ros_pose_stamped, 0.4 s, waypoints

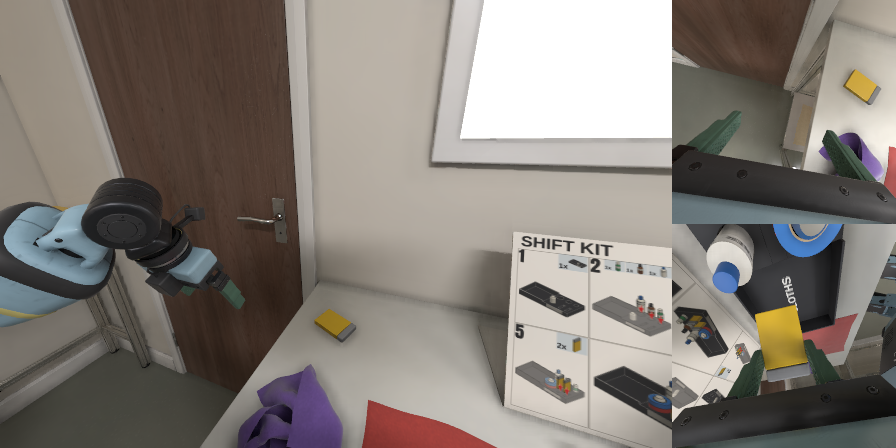R 432 -362 164, 6 55 -83, -100 9 -1, 54. L 493 370 150, 42 1 -91, 1 -100 0, 110. Base. Head 19 20. Camera 234 31 423, 89 31 -34, 33 -95 0
right_pose: {position: {x: 0.4316, y: -0.3623, z: 0.1643}, orientation: {x: -0.645, y: 0.707, z: 0.192, w: 0.218}}
right_gripper: {position: 0.0538}
left_pose: {position: {x: 0.4928, y: 0.3704, z: 0.1499}, orientation: {x: -0.976, y: -0.005, z: -0.217, w: 0.002}}
left_gripper: {position: 0.1100}
base: {forward: 0.0000, left: 0.0000, turn_left: 0.000}
head: {pan: 0.333, tilt: 0.350}

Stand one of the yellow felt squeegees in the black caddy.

right_pose: {position: {x: 0.3882, y: -0.4750, z: 0.1672}, orientation: {x: -0.618, y: 0.641, z: 0.316, w: 0.328}}
right_gripper: {position: 0.0438}
left_pose: {position: {x: 0.4929, y: 0.3703, z: 0.1500}, orientation: {x: -0.976, y: -0.006, z: -0.216, w: 0.002}}
base: {forward: -0.0001, left: 0.0000, turn_left: 0.000}
